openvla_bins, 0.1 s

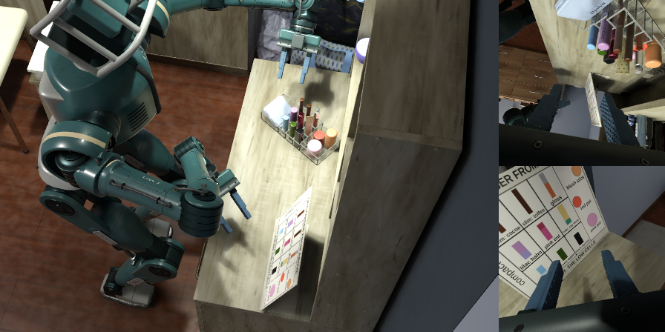R -30 137 1765, 56 82 8, -76 55 -33, 50. L 114 -242 1939, -21 96 17, 96 24 -12, 50. Base. Camera 1722, 1 -52 -86

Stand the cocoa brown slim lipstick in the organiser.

done
